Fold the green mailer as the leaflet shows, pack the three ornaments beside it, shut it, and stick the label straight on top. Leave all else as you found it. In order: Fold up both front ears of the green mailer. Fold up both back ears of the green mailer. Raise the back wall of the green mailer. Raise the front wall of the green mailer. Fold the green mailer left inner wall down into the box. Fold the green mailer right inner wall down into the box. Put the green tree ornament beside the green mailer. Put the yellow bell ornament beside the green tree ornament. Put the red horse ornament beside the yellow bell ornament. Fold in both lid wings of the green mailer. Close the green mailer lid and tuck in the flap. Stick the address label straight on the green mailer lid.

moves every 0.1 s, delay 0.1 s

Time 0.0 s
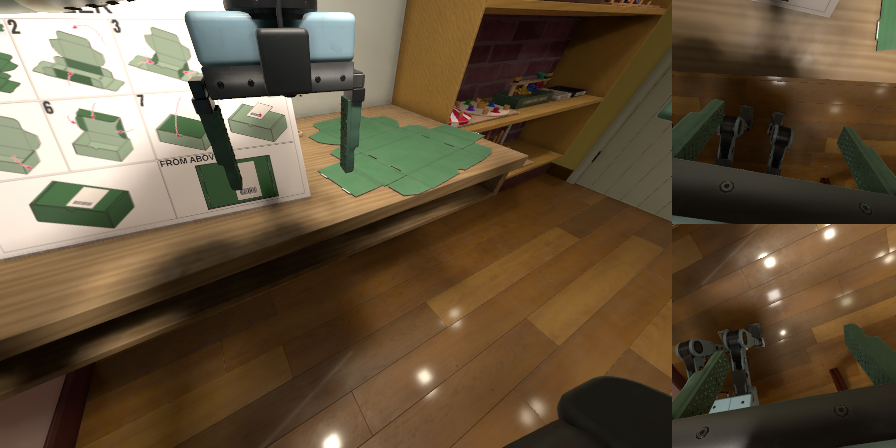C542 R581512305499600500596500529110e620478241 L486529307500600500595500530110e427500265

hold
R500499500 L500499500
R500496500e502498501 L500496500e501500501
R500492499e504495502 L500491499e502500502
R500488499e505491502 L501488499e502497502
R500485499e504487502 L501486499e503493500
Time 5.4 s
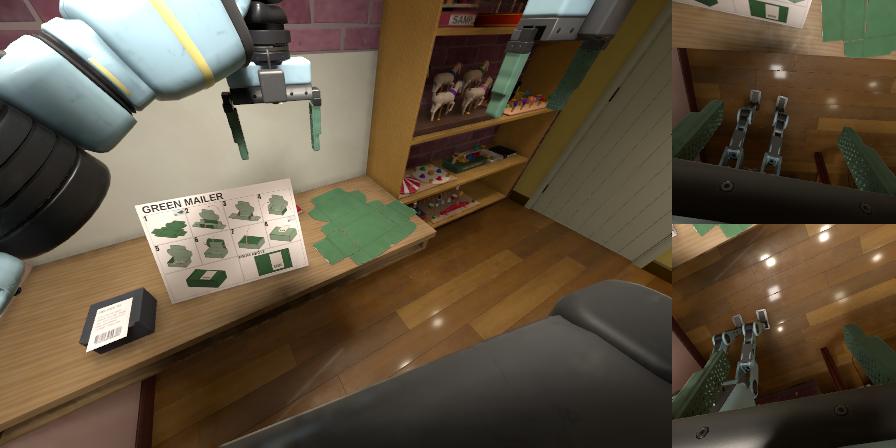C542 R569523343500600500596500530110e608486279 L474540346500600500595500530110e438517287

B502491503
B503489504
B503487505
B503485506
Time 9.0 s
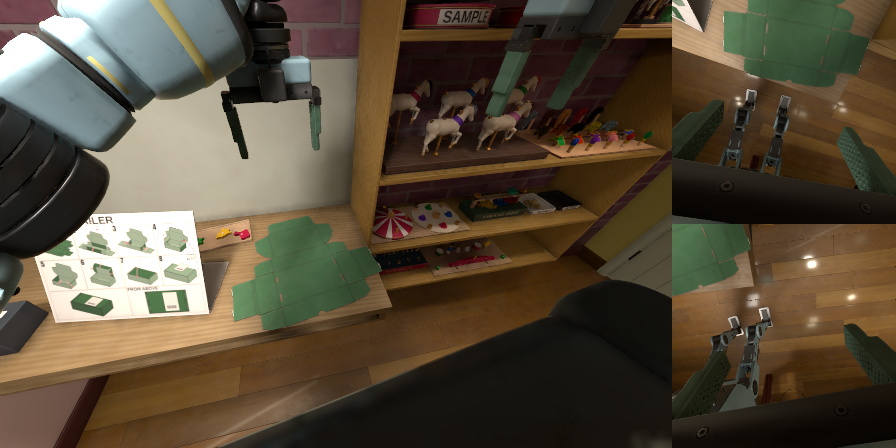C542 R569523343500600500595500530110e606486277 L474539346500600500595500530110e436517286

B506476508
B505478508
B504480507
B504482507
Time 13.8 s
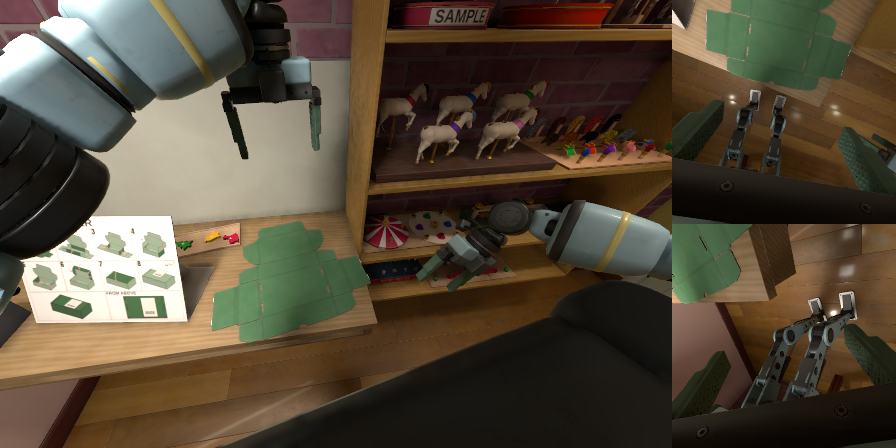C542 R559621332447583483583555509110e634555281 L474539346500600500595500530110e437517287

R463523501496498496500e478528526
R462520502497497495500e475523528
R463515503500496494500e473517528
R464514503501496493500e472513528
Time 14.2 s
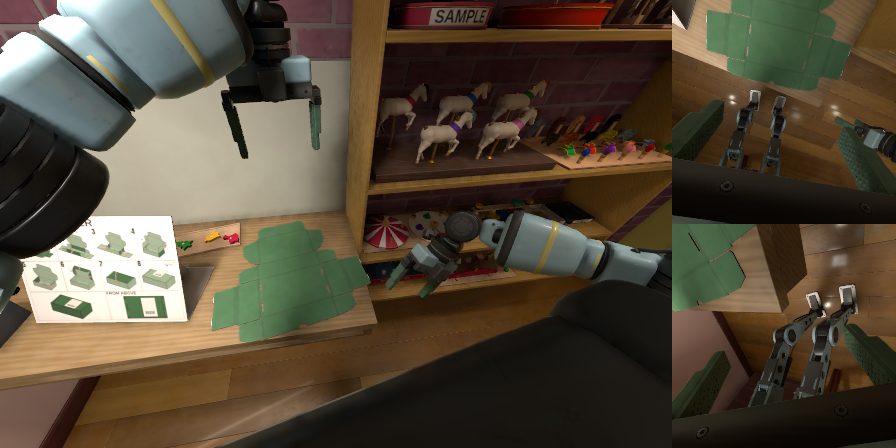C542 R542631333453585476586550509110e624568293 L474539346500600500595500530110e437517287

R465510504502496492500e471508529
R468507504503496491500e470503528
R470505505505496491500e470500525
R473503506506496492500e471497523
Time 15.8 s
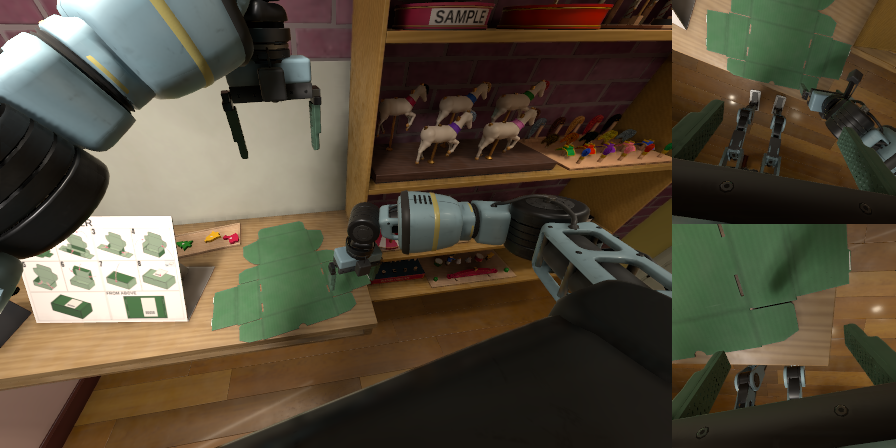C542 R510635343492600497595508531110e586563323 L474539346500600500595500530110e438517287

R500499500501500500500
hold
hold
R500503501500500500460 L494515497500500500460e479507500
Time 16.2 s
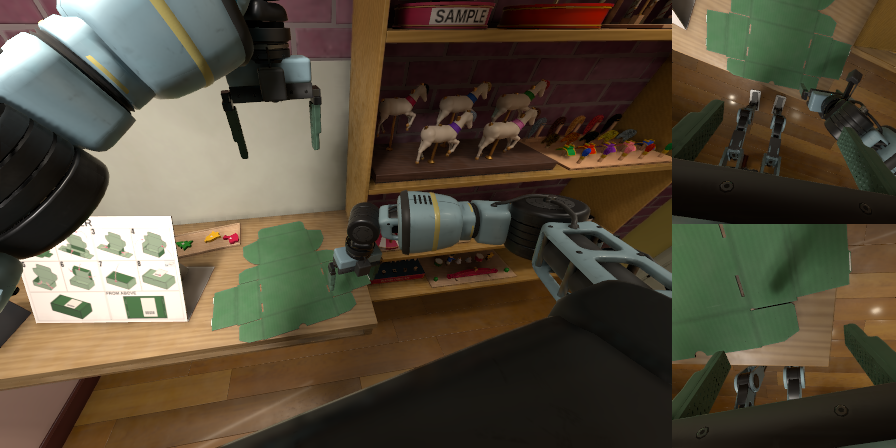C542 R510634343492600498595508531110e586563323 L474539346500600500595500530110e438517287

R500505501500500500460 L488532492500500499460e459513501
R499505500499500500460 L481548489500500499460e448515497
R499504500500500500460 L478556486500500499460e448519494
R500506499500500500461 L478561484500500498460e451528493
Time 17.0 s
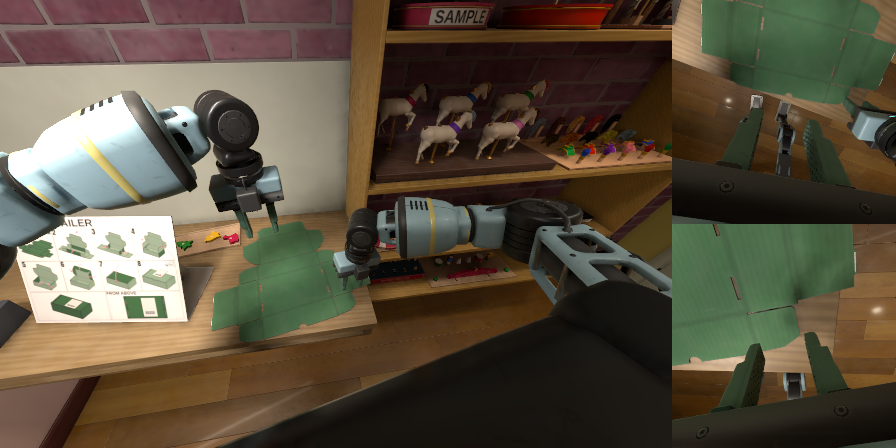C542 R510639343492600497595508531040e585565322 L459582335503600501595497530040e404535283

R500507501 L478558485
R500509500 L478561484500499499500
R500508500 L478560485501499498500
R500507500 L478559485
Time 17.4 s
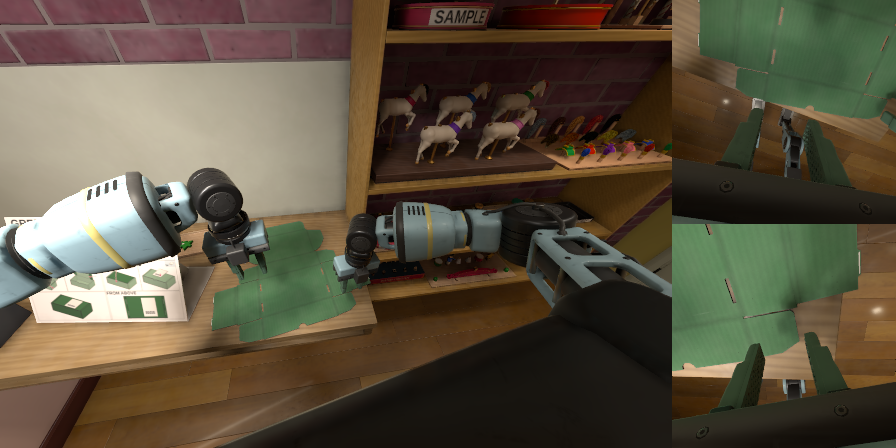C542 R510643343492600497595508531040e584567322 L449608329505600501595495531040e391550277

R500507500 L478560484500500499500
R500506500 L479560485500500499500
R500505500 L479558485500500499500
R500504500 L482548488501500499500
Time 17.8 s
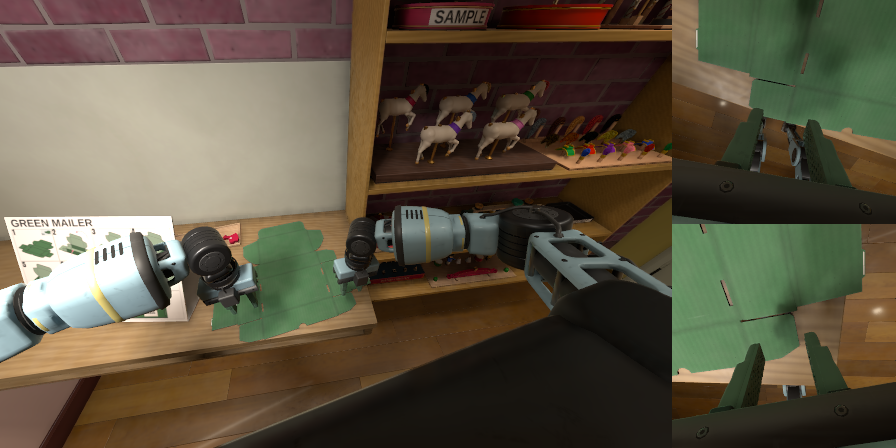C542 R510646343492600497595508531040e584569322 L440634322506600502595493531040e384564268

R500504500 L486537490
L493520495
hold
R500500500
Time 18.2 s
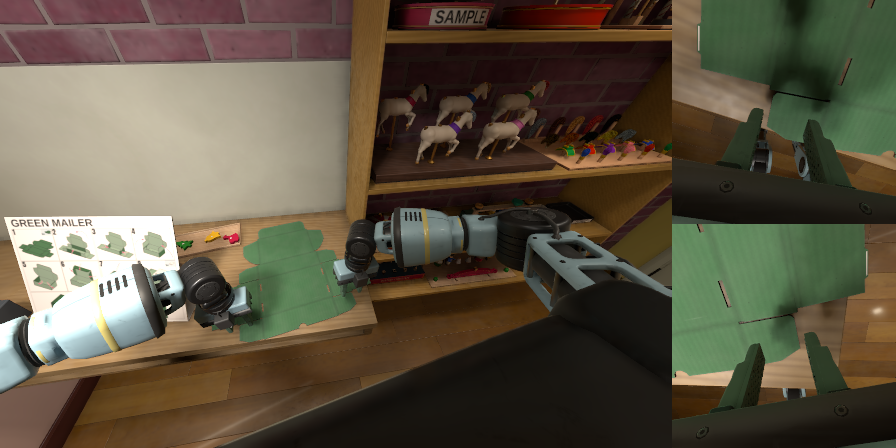C542 R510647343492600497595508531040e584569322 L435647319507600503595493531040e381572263

hold
R500502500 L500501500
R500508499 L499508500e501501501
R501515499 L499515499e502504501
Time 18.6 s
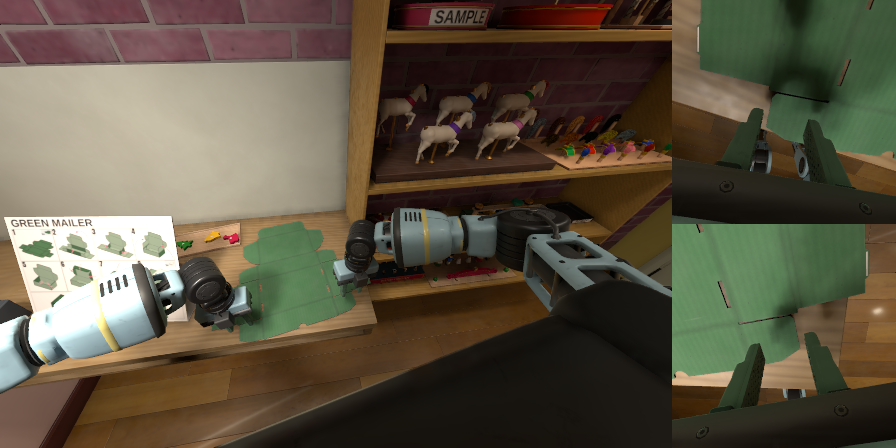C542 R510648343492600498595508531040e584570322 L435648319507600503595493531040e381572263

R501519499 L499518499
R501517499 L499517499
R500510499 L499511499
R500503500 L500504500
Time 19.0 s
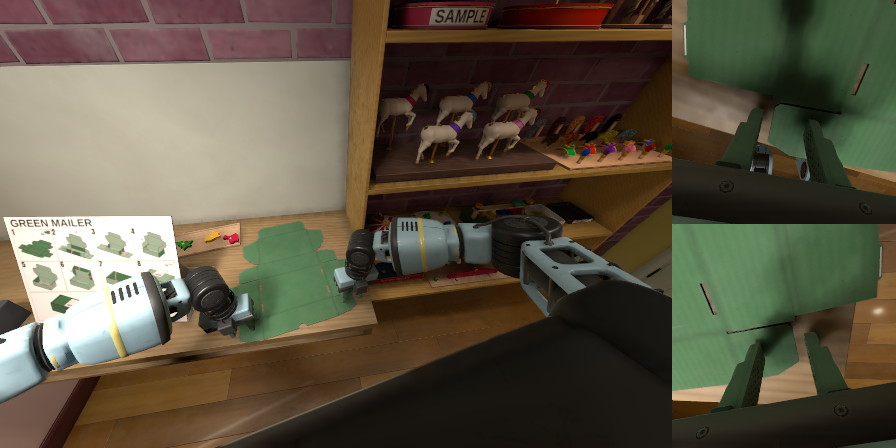C542 R510655343493600497595508531040e583573321 L434654318507600502595493531040e382574263

hold
L500504500500500499500
hold
hold
R499501501
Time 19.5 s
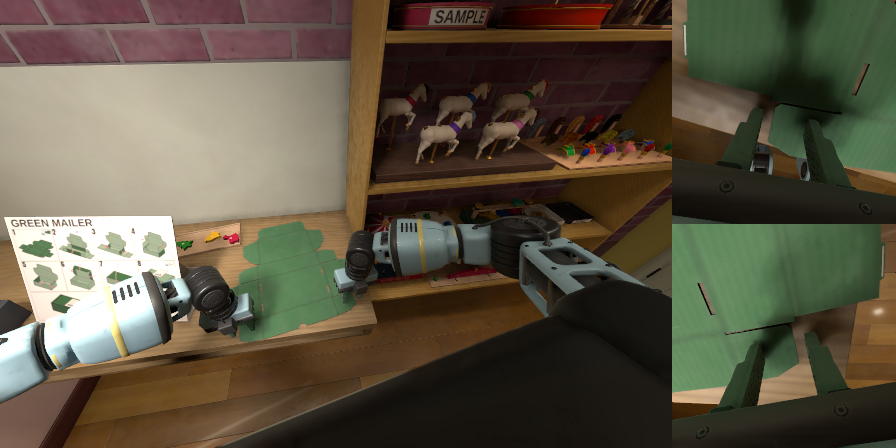C542 R510655343492600498595508531040e582573321 L434655319507600502595493531040e383575263

R499503501
hold
hold
R495502499 L505503501
R491502498 L510502503
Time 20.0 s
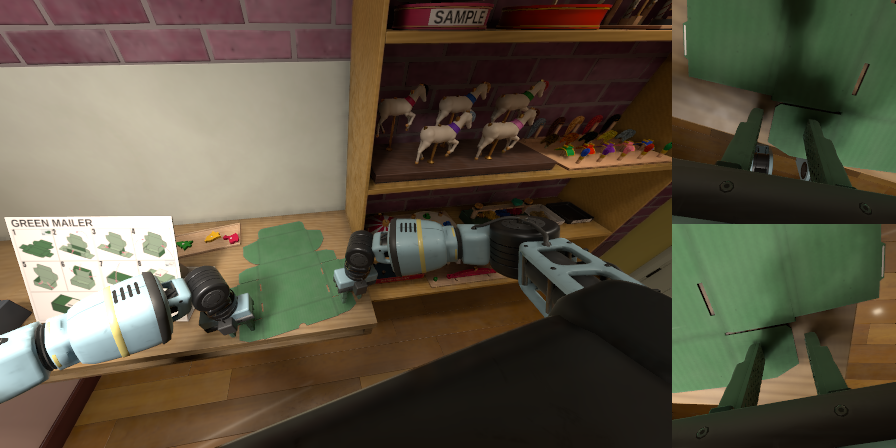C542 R510656343493600498595507531040e582574321 L434655319507600502595493531040e383575263

R489501497 L511502503
R492501497 L509501501
R497500491 L507500494
R498500483e505498499 L506500485
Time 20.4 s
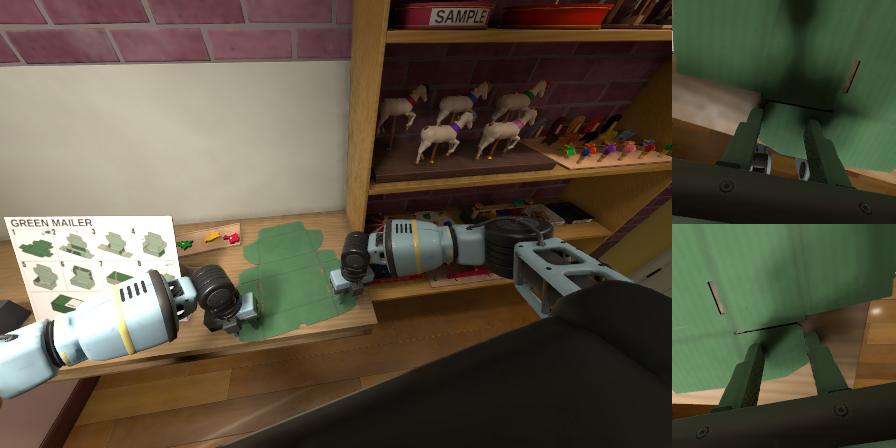C542 R508656342494600498595507531040e580574321 L437654319506600502595494531041e384575264

R498499475 L506500477
R498499472 L505500475
R498499481 L505500483
hold
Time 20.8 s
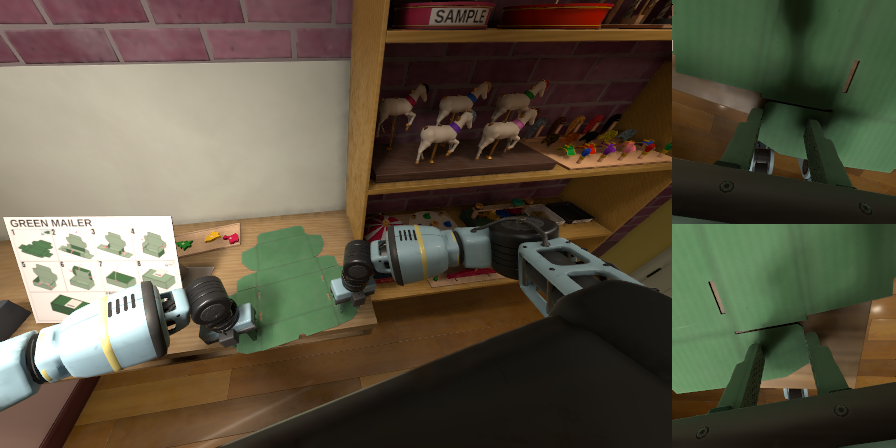C542 R508655334494600498595506531041e583574321 L437655311506600503595494531041e381575260

hold
hold
hold
R497501499
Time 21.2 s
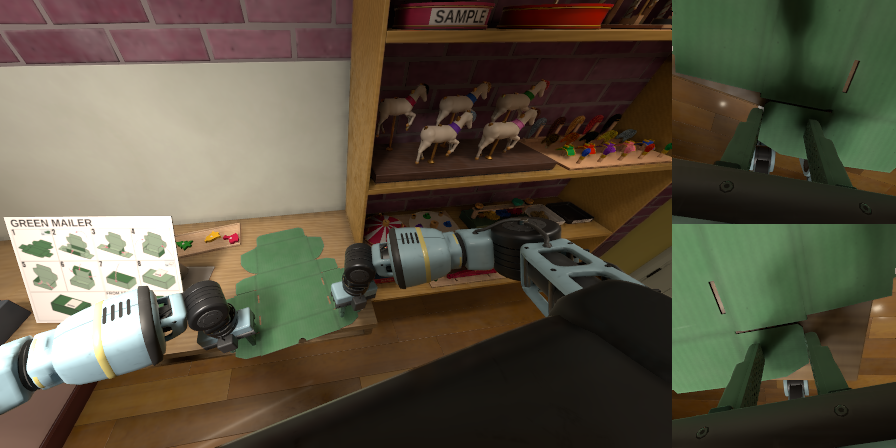C542 R509655332494600498595507531041e583574321 L437655309506600502595493531041e380575259

L504500501
R496495499499500503500 L505495501501501497500
R495488498498500505500 L506488502502501494500
R491481497497500508500 L509481503503500491500e492491495
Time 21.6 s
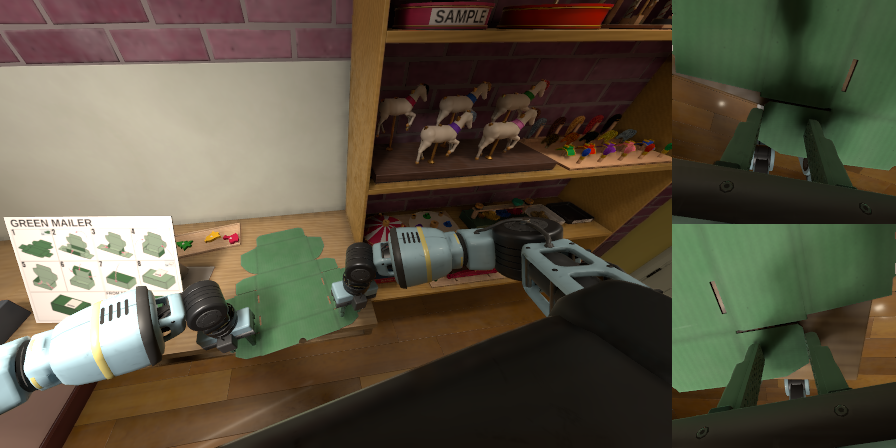C542 R509654332492600497595508530041e584574320 L438653309508600503595492531041e380575259

R486478495496499512500 L514478504504500488500
R477476491494499518500 L523476507505500482500
R468478488492499524500 L533477510507501476500
R459488485492499524500 L543487513508501476500
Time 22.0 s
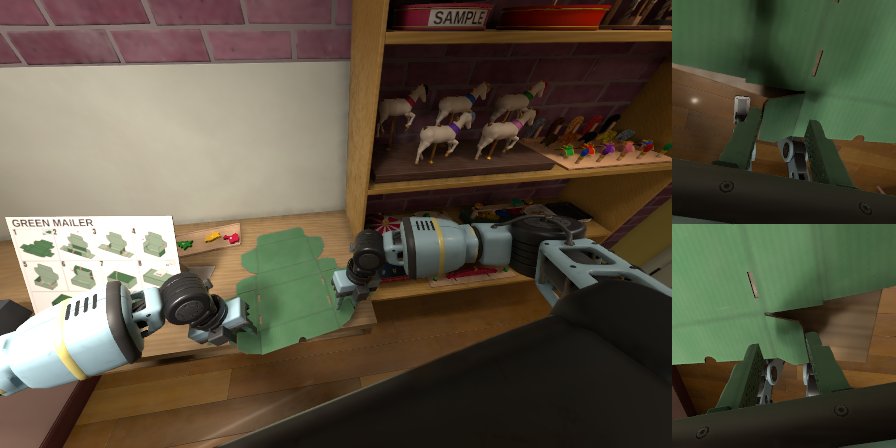C542 R504644332475596492592527529042e589572320 L441643312525596508591473531043e375572256

R456505484493499520500e492518498 L547504514507501479500
R462522486494499512500 L541523512503501487500
R472533490 L529535509500500495500
R478524494500500503500 L521524509
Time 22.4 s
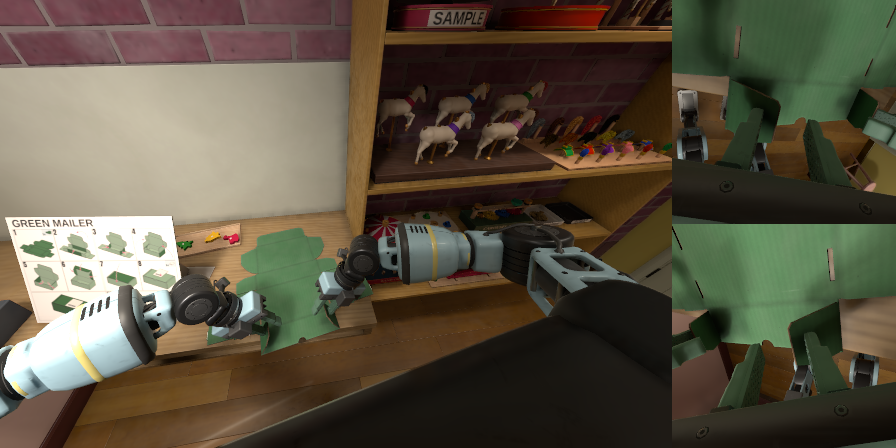C542 R488645325454587483583548526040e587575318 L458645315546587514583452528040e378577255

R486511496 L513510505
R495509496 L507508500
R498504499
hold
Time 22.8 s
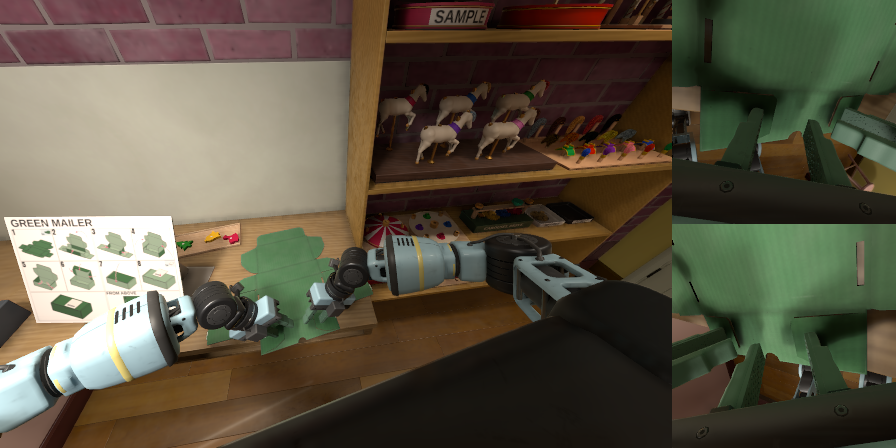C542 R483650324452587485582550527040e581581318 L463649318547587515582450527040e383583258

hold
hold
hold
hold
hold
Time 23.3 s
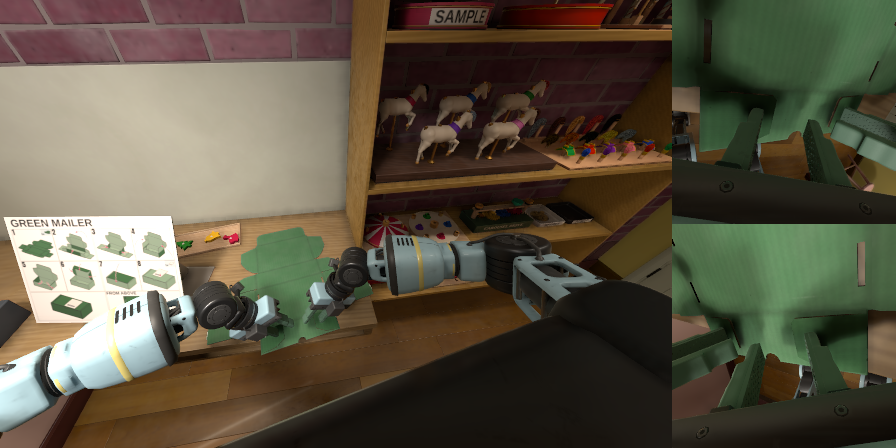C542 R483650324452587485582550527040e581581318 L463649318547587515582450527040e383583258

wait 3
L500502499
hold
hold
R509490503 L491490498
R519479508 L480480495e483484491
R532479513501500498500 L467480491500500501500e477480484
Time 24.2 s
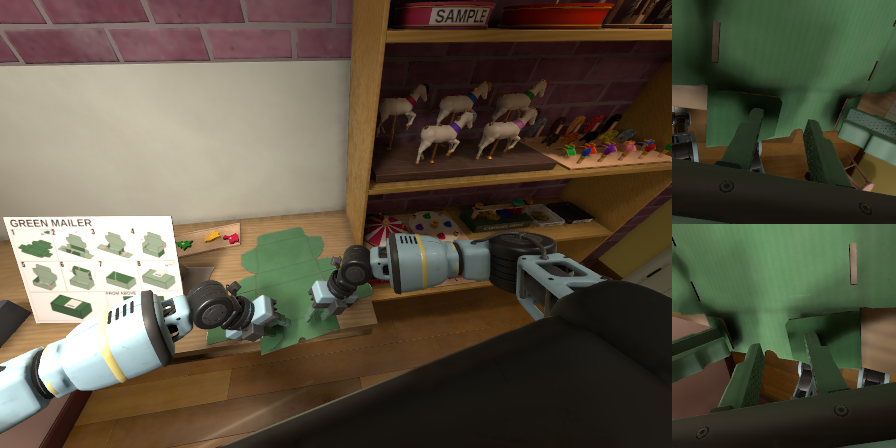C542 R486647325452587485582550527040e583580318 L461646317547587516582450527040e382582257

R538489517501500496500 L459489491499500503500
R528497533502500493500 L457497509497500507500
R513502550504500490500 L460501532497500511500
R502507560507501488500e468491516 L463506547498500514500
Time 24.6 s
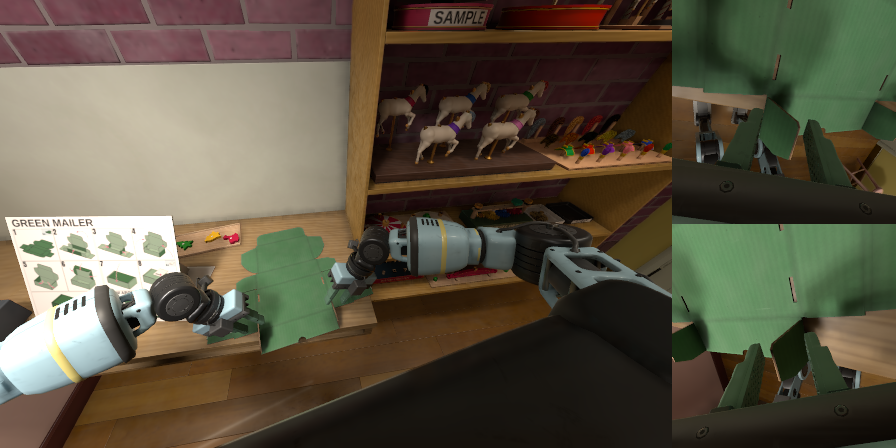C542 R498643337459590487586543528040e591574318 L443642319541590514586457528040e374575253

R497510563510502487500e461491516 L464509552500499516500
R495512563514502487500e458495513 L466512553504498519500
R495513561517502488500e458498509 L467514552506497520500
R496512552515503490500e463500506 L472513544506497517500
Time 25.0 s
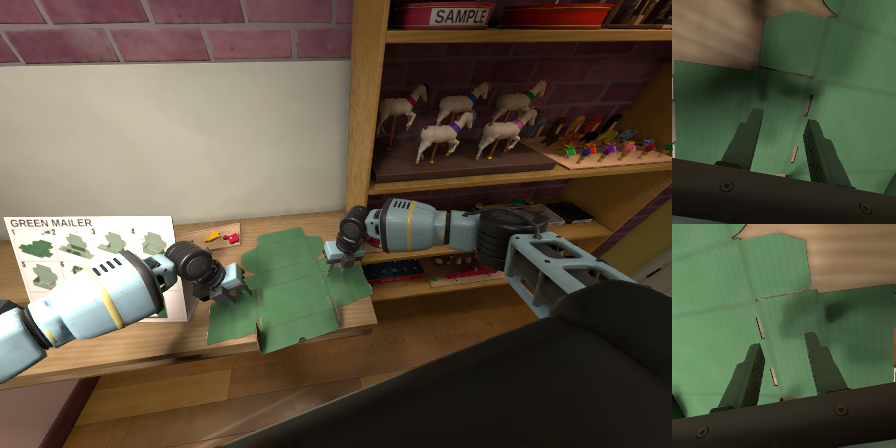C542 R498647363477597503593521531040e576571323 L428646341517597516593479529040e383572265

R497509540512502492500e470500503 L479508534505498514500
R498506522507501496500 L489505518503499508500
L497501506502500503500
hold
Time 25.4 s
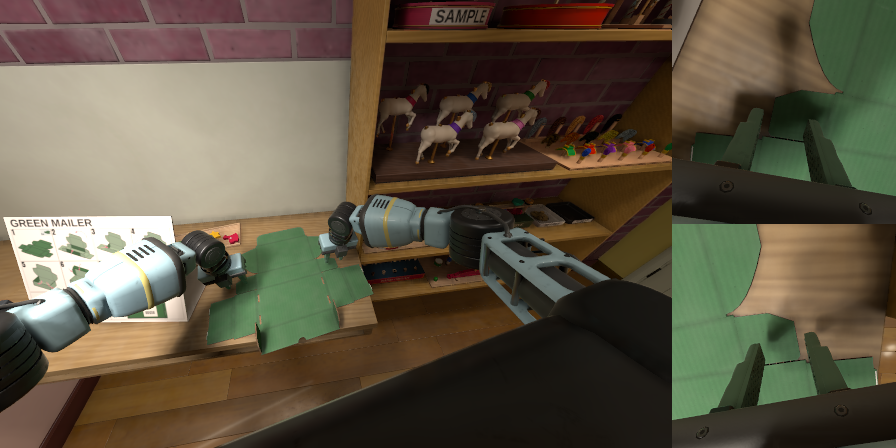C542 R497650377486598517595508531040e564571325 L421649352501598522595492531040e393572273

R499501499501500500500
hold
hold
R501510499 L500510500
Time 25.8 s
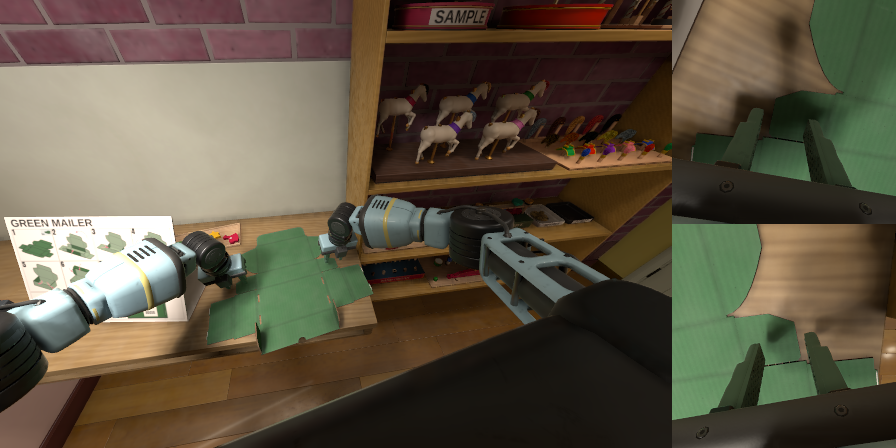C542 R497650377486597518595508531040e564571325 L421649352501598522595492531040e393572273

R501518499 L501518500
R496515497 L506515501
R491505497 L509505504
R491503497 L509504503
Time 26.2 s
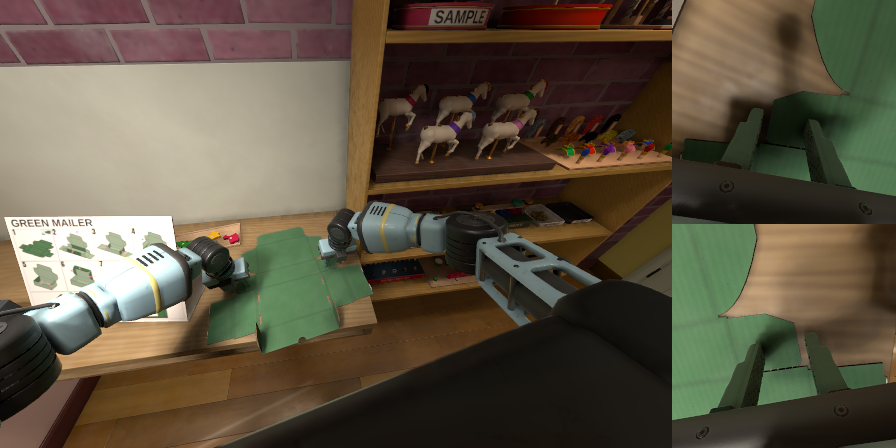C542 R496655376486597518595508531040e562574325 L422654353501598522595492531041e395574273

R493502498 L507502503
R495497499499500502500 L507498502501500497500
R494491498498500504500 L505492502501500496500
R492483498498500508500 L508483503503500493500
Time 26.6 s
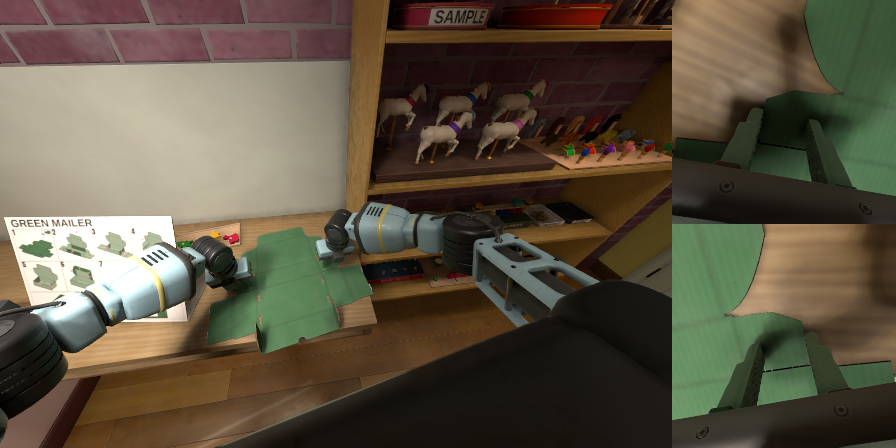C542 R495655376486598517595508530041e561574324 L423654353501598522595492531041e396575274

R488477496498499511500 L513477504505500490500e486491494
R479474492498500518500 L522475506509500484500e483495489
R469475488498501524500 L532476509513500479500
R459484484497501526500e513510495 L543484512514499477500
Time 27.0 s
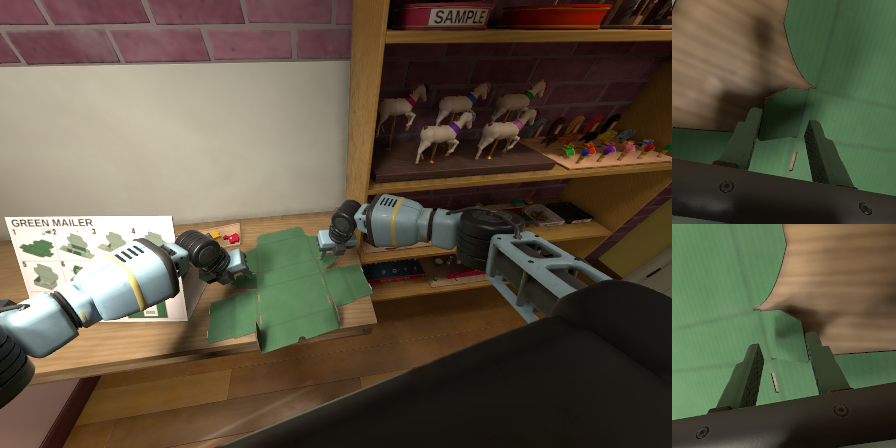C542 R491644376469594517592525529042e567572325 L426643355515594531592475531042e390572271

R455501483497501524500e501518494 L549500514512499479500
R461521485497501515500 L544522512506500486500
R471534488497500505500 L533536509
R479528494 L520530507
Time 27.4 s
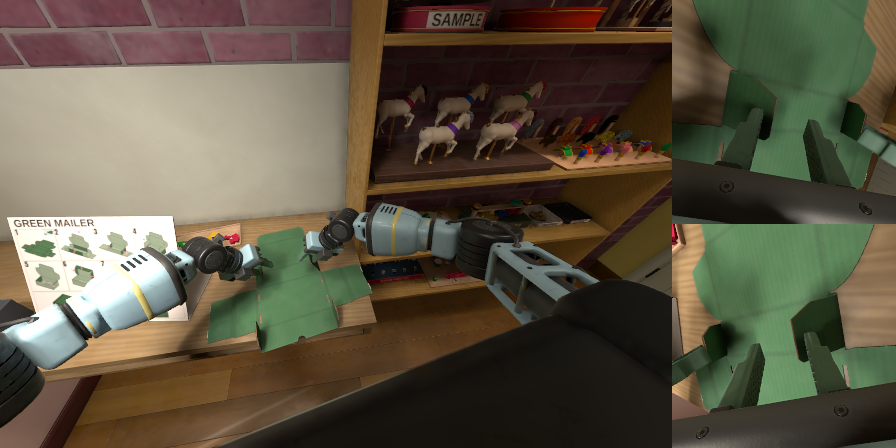C542 R475645369446583515583549526040e569576323 L443644359535583543583451527040e390577269

R484507498 L513507507
R493507496 L507508500
R498506497
hold
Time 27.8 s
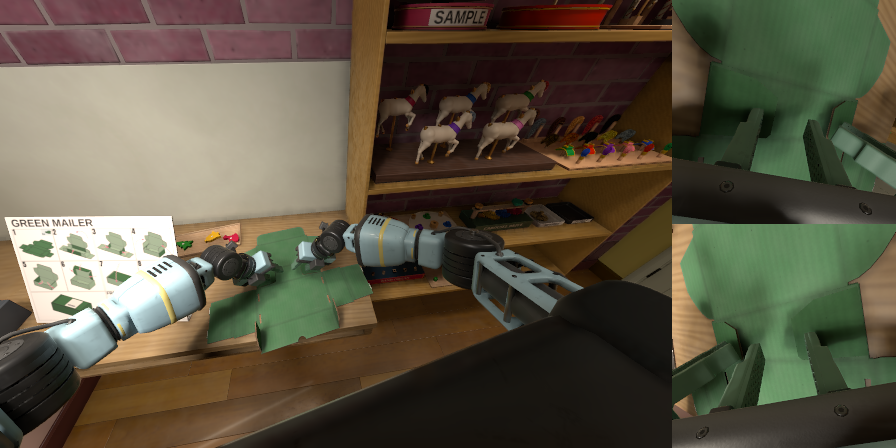C542 R469650368445582516582550527040e562582322 L448649362535582544583450526040e397582271

hold
hold
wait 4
R510489504 L491490498
R521479509 L480479496
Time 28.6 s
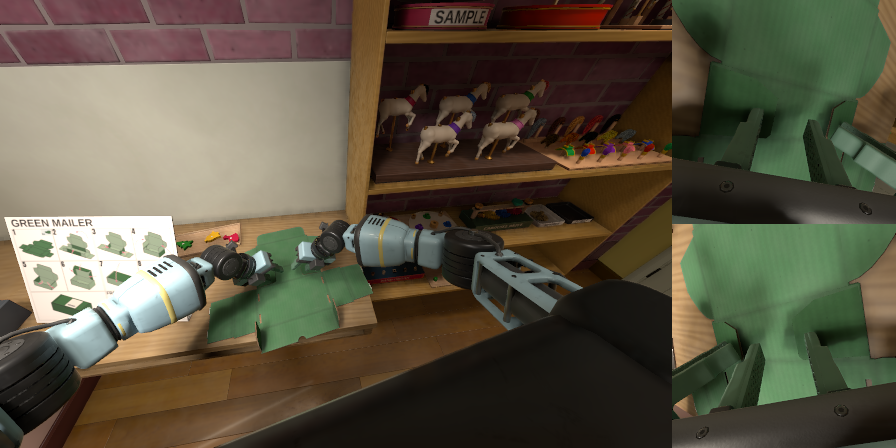C542 R469650368445582516582550527040e562582321 L449649362535582544583450526040e397582271

R533479514500500498500 L466479492500500501500e473485488
R539488513500498494500 L461490484496501503500e474486487
R530489510500489484500 L476499471486504508500e486486496
R516486506501478473500 L499504460477507512500e502484509
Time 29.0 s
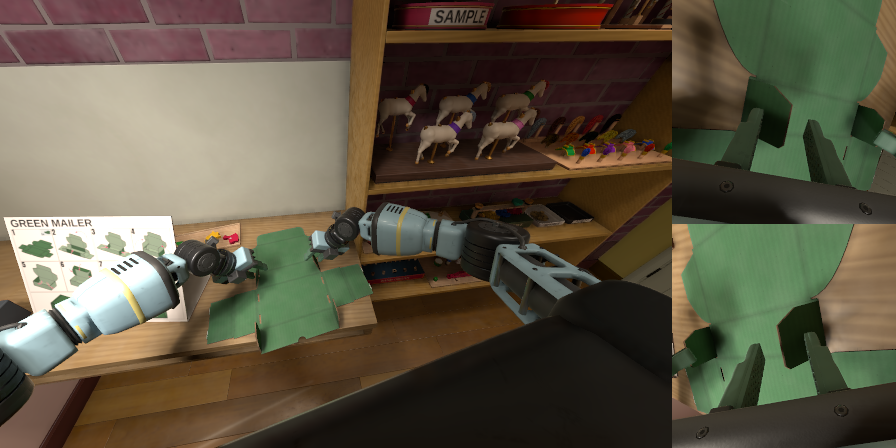C542 R482642372448584515584547528040e572576322 L436642357534584542584453527040e387576266

R504485502502469470500 L512508459475507514500
R499488501503464473500 L514510465478505514500
R496495500504459481500 L515511478485503512500
R493499499503456488500e465491499 L514511490493501510500
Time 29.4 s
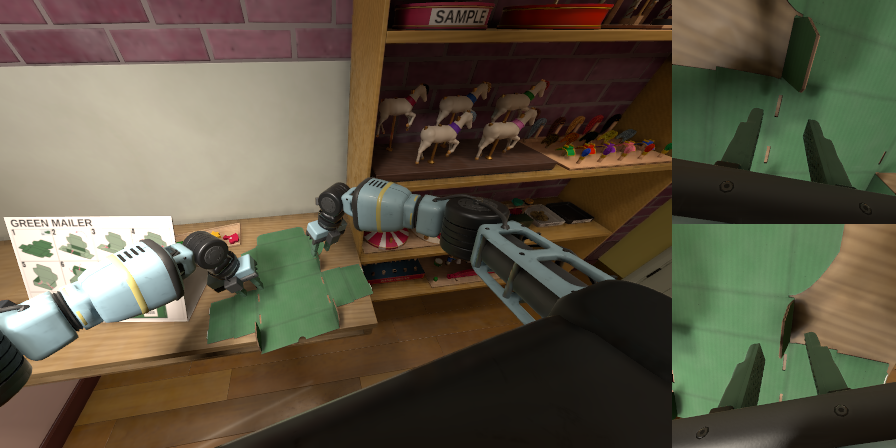C542 R486636374481598503576513563040e557566327 L438644341519598510593479530040e391571271

R493502499503455491500 L514511496496500509500
R492501500503456492500 L513511496497500508500
R493503500502463493500 L510510497498500507500
R495502500501472495500 L507508497498500506500
